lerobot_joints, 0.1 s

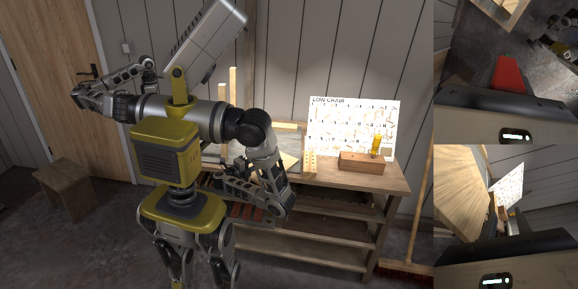R joints 5 22 -70 101 103 100 8, 363 -160 881, 86 -51 0, 0 0 100, 38. L joints 66 75 -51 118 -87 107 -19, 359 338 1075, -1 0 -100, -87 -50 1, 42. Torso joints 472. Base. Camera -640 -415 1620, 77 35 -53, 38 -92 -4
{"right_j1.pos": 4.6, "right_j2.pos": 22.0, "right_j3.pos": -70.1, "right_j4.pos": 100.9, "right_j5.pos": 103.3, "right_j6.pos": 100.0, "right_j7.pos": 8.4, "right_grip.pos": 34, "left_j1.pos": 66.3, "left_j2.pos": 75.3, "left_j3.pos": -51.1, "left_j4.pos": 118.4, "left_j5.pos": -87.4, "left_j6.pos": 106.9, "left_j7.pos": -18.6, "left_grip.pos": 38, "t1.pos": 471.5, "forward.pos": 0.0, "left.pos": 0.0, "turn_left.pos": 0.0}

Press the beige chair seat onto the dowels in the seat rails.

{"right_j1.pos": 4.6, "right_j2.pos": 21.9, "right_j3.pos": -70.1, "right_j4.pos": 100.7, "right_j5.pos": 103.3, "right_j6.pos": 100.0, "right_j7.pos": 8.5, "right_grip.pos": 34, "left_j1.pos": 66.4, "left_j2.pos": 75.5, "left_j3.pos": -51.0, "left_j4.pos": 118.4, "left_j5.pos": -87.2, "left_j6.pos": 106.9, "left_j7.pos": -18.6, "left_grip.pos": 29, "t1.pos": 471.7, "forward.pos": -24.3, "left.pos": -0.8, "turn_left.pos": 4.4}
